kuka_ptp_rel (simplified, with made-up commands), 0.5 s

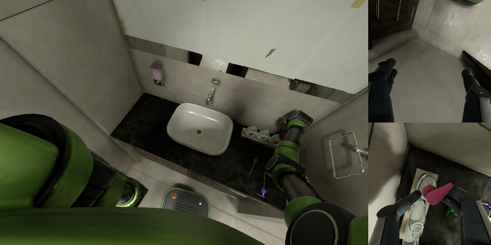R joints 26 35 53 11 -60 132, 645 -516 142, -15 -25 -96, -95 -22 21, 32, tips 0 -25 145, 12 24 146, -12 24 146. L joints 73 -3 103 -35 -106 -66, 133 593 122, 7 19 -98, -98 -19 -10, 126, tips 0 75 145, 12 -74 147, -12 -74 146. Torso joints 814. Base. Camera 100 17 955, 51 13 -85, 24 -97 0

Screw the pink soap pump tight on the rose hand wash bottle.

R: PTP_REL {A1 4.72, A2 2.34, A3 -4.00, A4 14.53, A5 -23.74, A6 -56.66}
R: GRIP(37.1)
R: SET_thumb({thumb_x 0.0, thumb_y 0.2, thumb_z 1.0})
L: PTP_REL {A1 -0.05, A2 0.03, A3 -0.05, A4 -0.01, A5 -0.02, A6 0.04}
